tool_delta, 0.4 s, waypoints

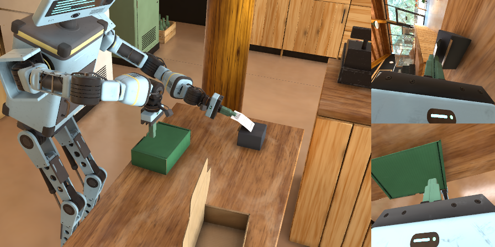R -101 989 1492, 0 100 0, -40 0 -92, 0. L 255 1022 1721, 91 26 -33, -24 97 9, 0. Base. Camera 1148, 2 53 85, 100 -4 0

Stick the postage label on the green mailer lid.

R500500501500500500501 L531478452500527508499 B500500500
